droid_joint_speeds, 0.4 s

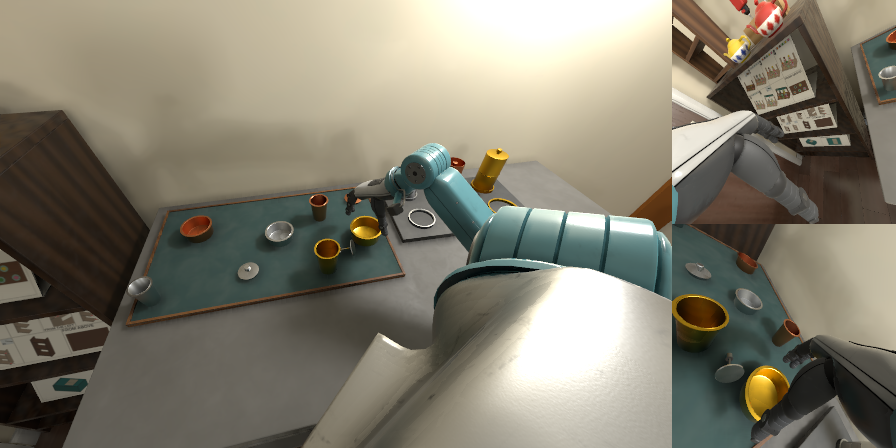R joints -12 36 41 124 50 -83 -2, 364 -481 871, 0 0 -100, 100 -9 0, 96, tips 15 -9 124, 21 102 125, 4 103 125. L joints 117 61 -103 120 66 -70 64, 516 257 1015, 0 0 -100, -100 0 0, 96, tips 15 12 123, 21 -106 124, 4 -106 125. Torso joints 272. Base. Head -52 45. Camera 133 -64 1329, 44 -55 -71, -79 -62 0

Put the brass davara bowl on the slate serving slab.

[-0.04, -0.09, -0.09, -0.09, -0.08, 0.16, -0.09, 0.14, 0.001, 0.019, 0.001, 0.000, -0.021, 0.001, 0.000, -0.019, 0.000, 0.00, 0.00, 0.00, 0.00, 0.00, 0.00, 0.00, 0.00, 0.000, 0.000, 0.000, 0.000, 0.000, 0.000, 0.000, 0.000, 0.000, 0.000, 0.000, 0.000, 0.000, 0.00, 0.00]
